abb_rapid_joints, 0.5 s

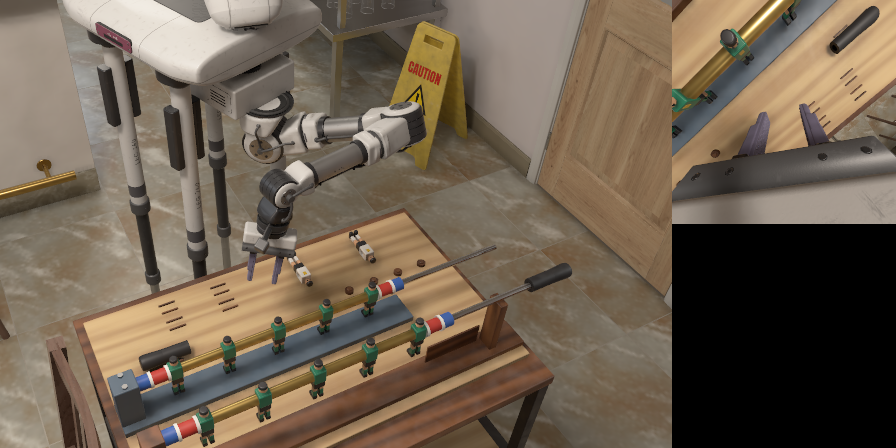R joints -29 109 77 130 70 73 -55, 506 -281 174, 0 -25 -97, -74 -65 17, 43. Torso joints 587. Base. Camera 1338 -1047 1371, -47 57 -68, 75 66 4
MoveAbsJ [-29.1,109.0,76.9,129.6,70.1,73.3,-55.3], vmax, fine, tool0;
g_MoveTo 42.7;
Set_torso [586.8];
Set_base [0.0,0.0,0.0];

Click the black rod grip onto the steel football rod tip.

MoveAbsJ [2.2,110.9,85.9,112.2,70.0,91.3,-31.4], vmax, fine, tool0;
Set_torso [585.8];
